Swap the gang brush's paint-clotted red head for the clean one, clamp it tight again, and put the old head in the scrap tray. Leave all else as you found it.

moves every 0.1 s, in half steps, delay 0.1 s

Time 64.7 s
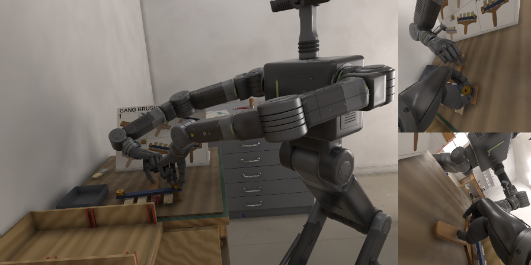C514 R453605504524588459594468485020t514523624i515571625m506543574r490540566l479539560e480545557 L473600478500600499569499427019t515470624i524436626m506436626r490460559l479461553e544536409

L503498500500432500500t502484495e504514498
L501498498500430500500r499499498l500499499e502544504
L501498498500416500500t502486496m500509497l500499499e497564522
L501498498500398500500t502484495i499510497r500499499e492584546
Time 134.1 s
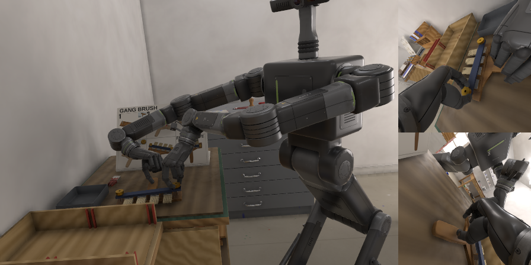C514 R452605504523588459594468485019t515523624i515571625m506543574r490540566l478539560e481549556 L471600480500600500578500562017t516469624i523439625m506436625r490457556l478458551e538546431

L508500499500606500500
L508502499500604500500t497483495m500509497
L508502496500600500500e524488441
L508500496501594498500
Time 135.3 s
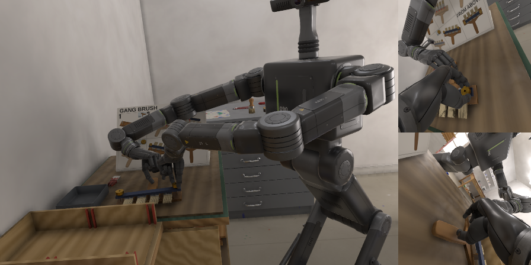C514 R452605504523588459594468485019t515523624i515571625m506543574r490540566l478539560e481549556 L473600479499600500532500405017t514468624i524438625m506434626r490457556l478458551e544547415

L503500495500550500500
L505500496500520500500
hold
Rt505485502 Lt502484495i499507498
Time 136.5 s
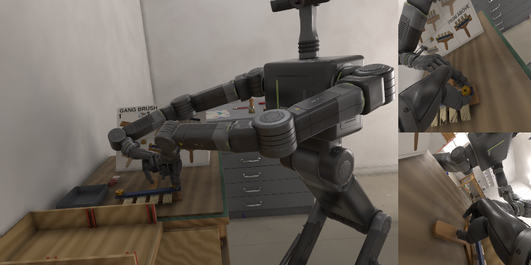C514 R452605504523588459594468485019t515523624i515571625m506543574r490540566l478539560e481549556 L472600479500600499530499405022t513471624i524436625m506432626r490457556l478458551e543547416

Rt504486501 L502498501500424500500i499493500m500498499r500501504l500501503e510466468
L503498502501426498500t502503500i500495500r500502507l501502505e509496484
L502498501503426500500i500499500m500501500l500500503e506518495
Rt503485501 L501500498502418501500r500501505l500499503
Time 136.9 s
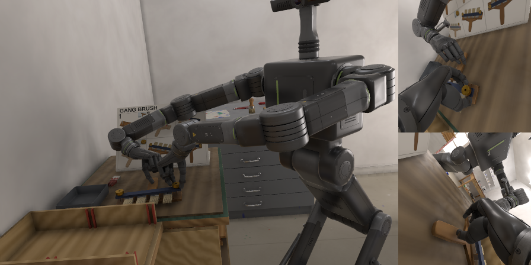C514 R452605504523588459594468485019t515523624i515571625m506543574r490540566l478539560e481549556 L472600479500600499575500434033t514477624i523428625m506428625r490459561l478460554e545542409

L498498499500412500500r500500502l500500502
L497496500500408500500r500500502
L499498502500402500500
L500498500499396502500l501500501
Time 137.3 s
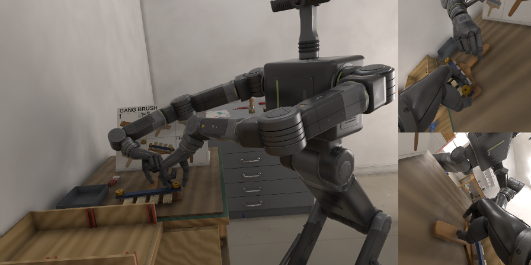C514 R452605504523588459594468485019t515523624i515571625m506543574r490540566l478539560e481549556 L472601479500600500599500488033t515477624i523429625m506429625r490460565l478460558e544544412

L501498498498396499500e471508585
L501498498498396499500
L501498498498398499500l500501501
R503510500 L503500500498426499500
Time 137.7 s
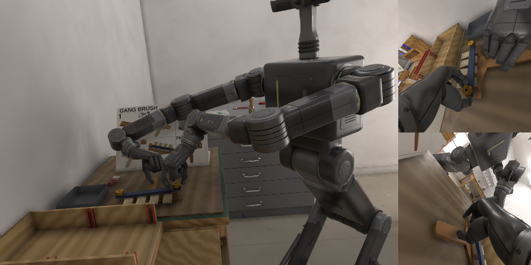C514 R452605504523588459594468485019t515523624i515571625m506543574r490540566l478539560e481549556 L472600479500600500582500557033t515477624i523429625m506429625r490460566l479460558e539547428

L503500500498464499500
hold
L502500497
Rt503486500
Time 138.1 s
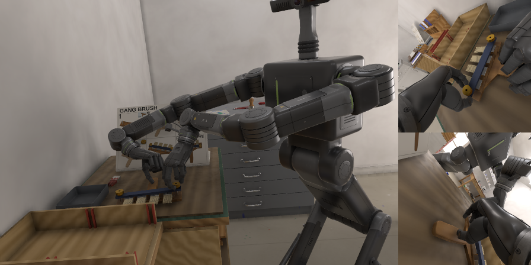C514 R452605504523588459594468485019t514523624i515571625m506543574r490540566l478539560e481549556 L472600479500600500559501581033t515477624i523429625m506429625r490460566l478461559e538548438

hold
hold
L500500500
Rt503486502
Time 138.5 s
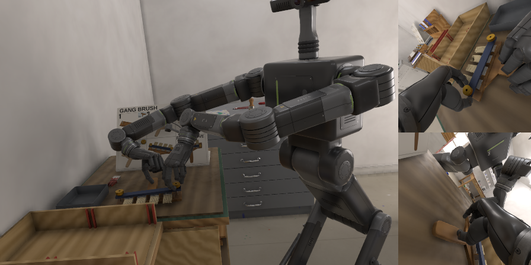C514 R452605504524588460594468485020t514522623i515571625m506543574r490540566l478539560e481549556 L472600479500600499559500581033t515477624i523429625m506429625r490460566l478461559e538548438

Rt503487502
L501500498
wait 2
Lt500496500i501503500m500504500
Lt500495500i501504500m500505500
Rt504488502 Lm500505500
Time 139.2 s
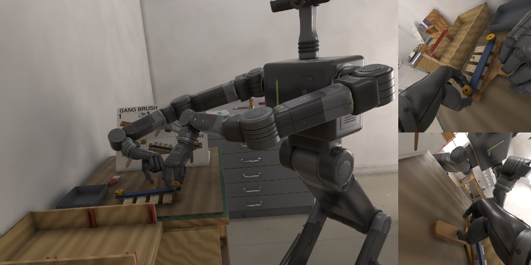C514 R452605504523588460594468485019t514523624i515571625m506543574r490540566l478539560e481549556 L472601479500600499559500581029t515475624i524430625m506431625r490460566l478461559e538549438

Lt500496500i500504500m500505500
Lt500496500i500504500m500505500
Lt500496500i500504500m500505500
Lt500499500i499500500m500501500
Lt501492498i499503499m500503498r500500499l501500499
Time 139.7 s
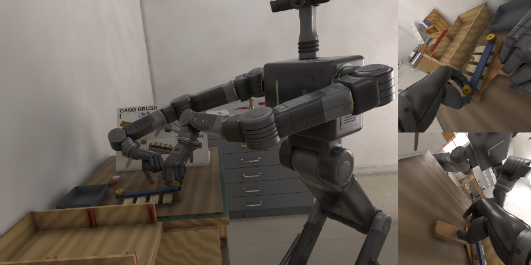C514 R452605504523588460594468485019t515523624i515571625m506543574r490540566l478539560e481549556 L472601479500600499559500581021t515471625i524434625m506437626r490460566l478461559e538549438

Lt501486495i499506498m500506497r500500497l501500497
Lt502483495i499508498m500507497
Rt503487501 L501498498500512500500r500500497l501500497e500492490
L500498500500548500500t501484495i499509498m500508497r500500497
L500498497500582500500l501499498
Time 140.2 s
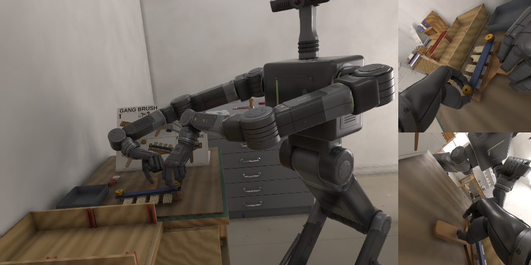C514 R452605504523588459594468485019t515523624i515571625m506543574r490540566l478539560e481549556 L472601479500600499564500576018t515469624i524434625m506438625r490460563l479461556e538548437

L501498498502600501500r500500497l500500498
L500498500503604500500e529508410
L502498501501602498500r500499497l500500498
L502498501500602500500
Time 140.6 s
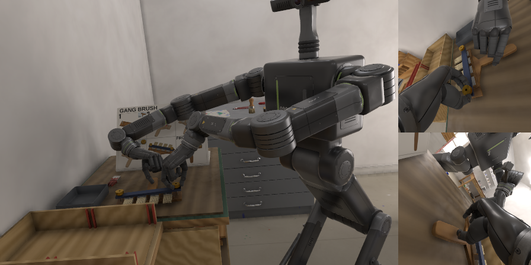C514 R452605504523588460594468484019t515523624i515571625m506543574r490540566l478539560e481549556 L472601479500600500598500518018t515469624i525435625m506438625r490460559l479461554e542548420

L502498501502602501500
L503498502502598501500r500499498l500499499e513476465
L503498502502588501500e501456481
Rt503487502 L503498502500578500500e494466498
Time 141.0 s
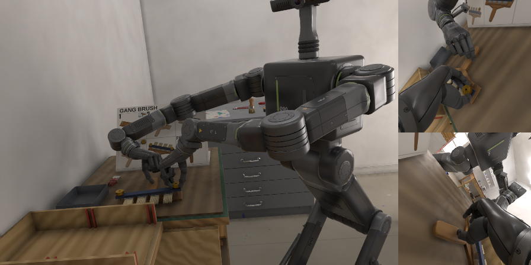C514 R452605504523588460594468485019t515523624i515571625m506543574r490540566l478539560e481549556 L472601479499600499587500450018t515469624i525435625m506437625r490459557l479460552e546546409

L503498500500574500500r499499499l500499499
L503498500500576500500
L503498500501580498500
L503498500501582498500
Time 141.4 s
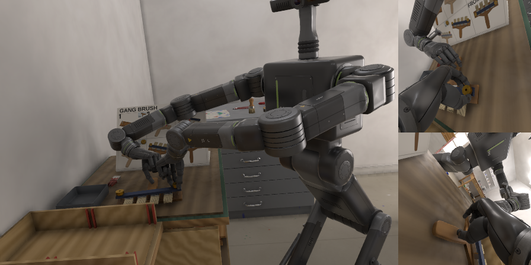C514 R452605504523588460594468485018t515524624i515571625m506543574r490540566l478539560e481549556 L472601479499600500549500413018t515469624i525435625m506437625r490458556l478459551e545544411

Rt503486501 L503498500500584500500
L504498501499576502500
L506498499500546500500
Rt503485501 L506496499500518500500
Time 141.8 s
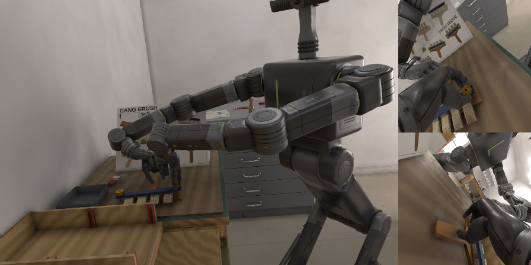C514 R452605504523588460594468485018t515524624i515571625m506543574r490540566l478539560e481549556 L472601479500600501498501400018t514469624i524435625m506438625r490458556l478459551e540547426

Lt504484495r500499500
hold
L504498498t504485496i498507498m499507497
Rt503484501 L504498498497498500500t501493498i499503499m500503499
L504498498497496500500t499500500i501500500m501500500r500501500
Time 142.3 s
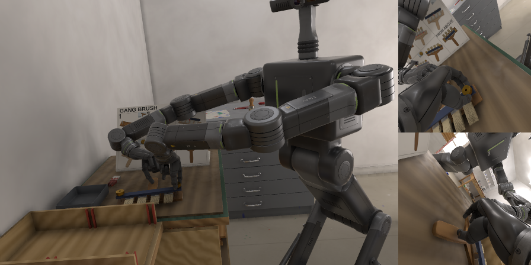C514 R452605504524588460594468485018t515524624i515571625m506543574r490540566l478539560e481549556 L472601479500600501494501400018t514470624i524435625m506438625r490457556l478459551e539547429

L501498498497472500500t500501500i501499500m501499500e512498462
L501498498497438500500t501501500i500498500m500498500
L502498497500418500500t501501500i500497500m500497500
L504498498502416501500t501503500i500496500m500496500
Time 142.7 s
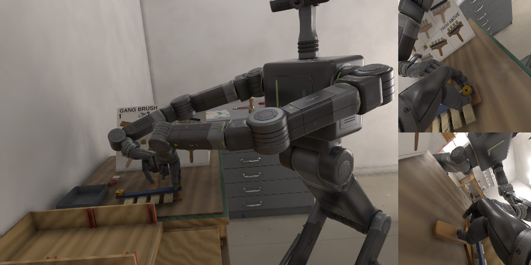C514 R452605504524588460594468485019t514523624i515571625m506543574r490540566l478539560e481549556 L472601479500600500514500401022t513472624i525434625m507436626r490458556l478459551e541547422

L503498500502422501500t501505500i500496500m500494500r500500503l500501503e519468445
L502498501500424500500i499497500m500496500r500501504e510462465
L502500501500426500500i499499500r500501507l501502506e508490481
L502500501502426501500l501501503e509532494
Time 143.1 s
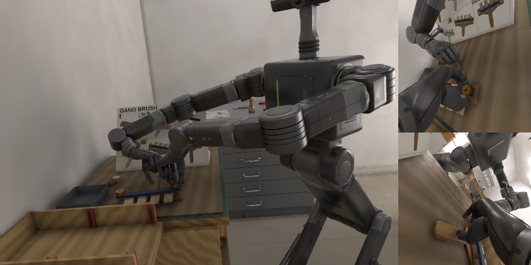C514 R452605504523588460594468485019t515523624i515571625m506543574r490540566l478539560e481549556 L472601479500600500565500424031t514476624i524429625m507430626r490459559l478459553e545542410

L501498498500416500500r500500504e506556512
L500498497500404500500r500500502l500500502
L498496499499398502500r500500502
Rt503486502 L497498500499396502500
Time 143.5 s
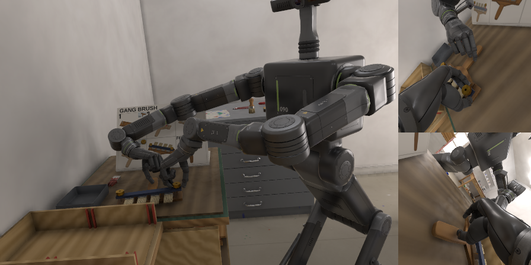C514 R452605504523588460594468485019t515523624i515571625m506543574r490540566l478539560e481549556 L472601479501600500596499473032t515477624i524429625m507429626r490459564l478461557e546550411

L500498500500396500500l501500502
L501498498500396500500
L501500498498396499500e474500599
L501500498498402499500e472478598
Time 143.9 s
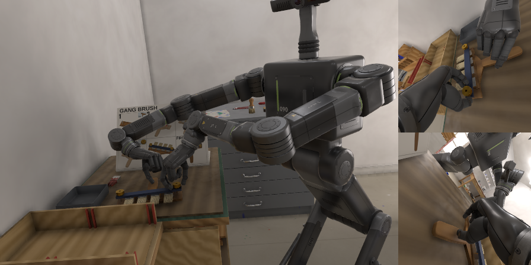C514 R452605504523588459594468485019t514523624i515571625m506543574r490540566l478539560e481549556 L472601479500600501590500544032t515477624i524429625m507429626r490459566l479461559e542553425

L503498500498434499500
Rt503485501 L501498498498470499500
hold
hold
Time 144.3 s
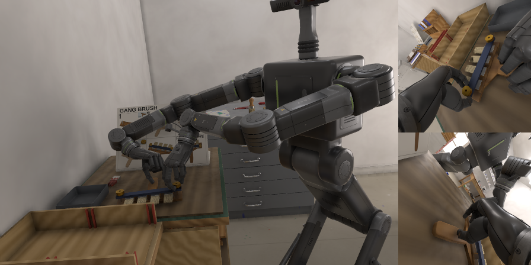C514 R452605504523588459594468485019t514523625i515571625m506543574r490540566l478539560e481549556 L472601480500600500559500581032t515477624i524429625m507429626r490459566l479461560e538551439

hold
Lt500495500i500505500m500506500
hold
L501498498i500505500m500506500
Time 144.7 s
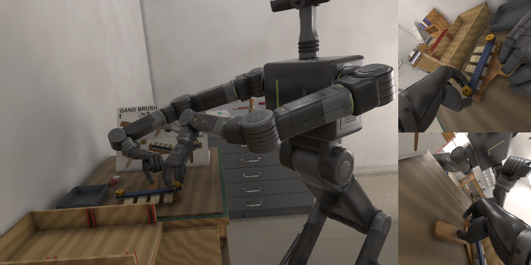C514 R452605504523588460594468485019t514523625i515571625m506543574r490540566l478539560e481549556 L472601479500600500558500581030t515476624i524430625m507431626r490459566l479461560e538551439

Rt503485500 Lt500496500i500505500m500506500
Lt500496500i500505500m500506500
Lt500501500i500503500m500501499
Lt501494498i499503499m499503498
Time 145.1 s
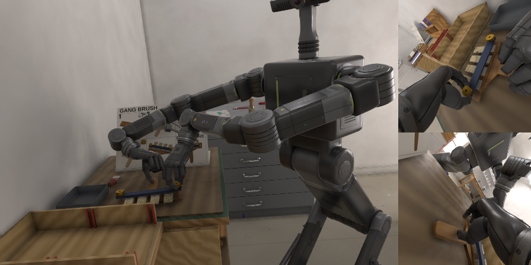C514 R452605504523588460594468485019t514523624i515571625m506543574r490540566l478539560e481549556 L472601479500600500559500581020t515473625i524437626m507438626r490459566l479461560e538551439

Lt501486496i499505498m499506497r500500497l500500498
Lt502481494i499507497m499508496
Rt503486502 Lt502483495i499508497m500508497r500500497l501500497
L501498498500518500500t502483495r500500497
L500498497500558500500l501499498
